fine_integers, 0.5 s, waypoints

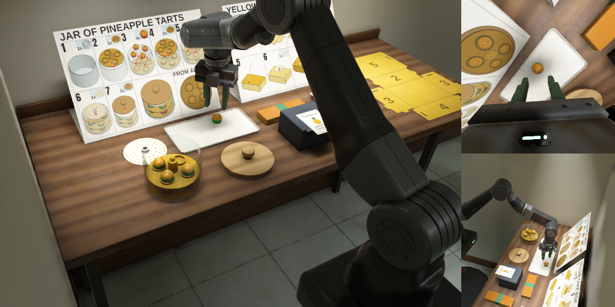R 728 21 74, -1 0 -100, -71 -71 0, 40. Base. Camera -199 518 739, 67 -40 -63, -48 -87 4
72794,2113,7393,29013,-12016,-147,3996,0,0,0

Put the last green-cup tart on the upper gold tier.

73630,1138,5888,29018,-12021,-38,3995,7,1,-4
